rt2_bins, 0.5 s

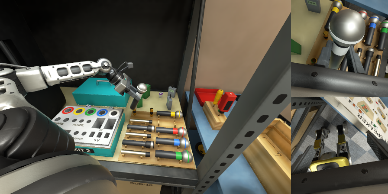R 281 -152 1166, 0 0 -100, 0 -100 0, 110. L 416 407 1021, 49 -47 -74, -69 -73 0, 30. Base. Head 43 35. Camera 104 60 1345, 59 56 -58, 68 -73 0

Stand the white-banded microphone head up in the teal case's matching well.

0 128 128 128 128 128 128 0 70 188 123 84 82 169 254 128 128 128 128 128
